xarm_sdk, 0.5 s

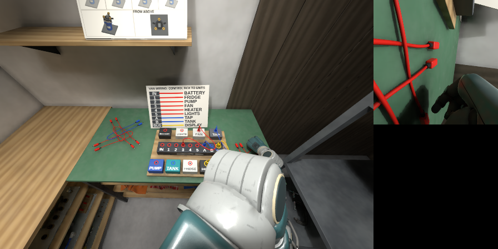R -5 -675 823, -18 -74 -65, 97 -23 0, 13, tips 15 27 124, 15 67 125, 7 43 74, -10 41 66, -21 39 60. Base. Head -54 49. Camera 95 -67 1520, 39 -53 -76, -80 -59 0
arm.set_servo_cartesian([-5.3, -675.4, 823.1, -179.7, 49.6, 76.8])
arm.set_gripper_position(115)
arm.move_thumb(14.8, 27.2, 124.0)
arm.move_index(15.3, 66.9, 125.3)
arm.move_middle(6.6, 43.5, 73.9)
arm.move_ring(-9.6, 40.5, 66.2)
arm.move_little(-21.3, 39.2, 59.8)
base.move(0.0, 0.0, 0.0)
head.move(-53.6, 49.1)

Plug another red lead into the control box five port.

arm.set_servo_cartesian([-4.1, -675.6, 813.8, -180.3, 49.8, 76.2])
arm.set_gripper_position(116)
arm.move_thumb(14.7, 27.2, 124.0)
arm.move_index(15.2, 66.6, 125.2)
arm.move_middle(6.5, 43.6, 73.2)
arm.move_ring(-9.7, 40.2, 65.4)
arm.move_little(-20.9, 39.3, 59.5)
